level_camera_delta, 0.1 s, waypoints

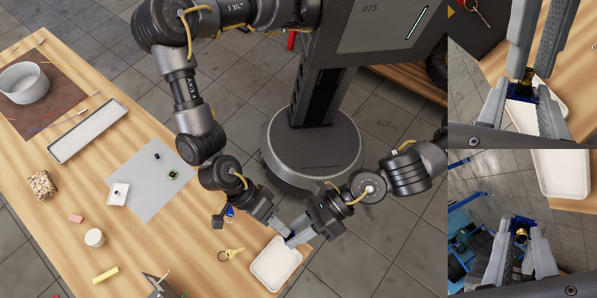R 91 677 157, 65 64 -42, -41 75 52, 20. L 113 698 143, -76 50 -41, -5 59 81, 31. Camera 819, -6 87 49, 100 6 0

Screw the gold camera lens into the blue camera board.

R500499500447448534500 L500500500501501500490
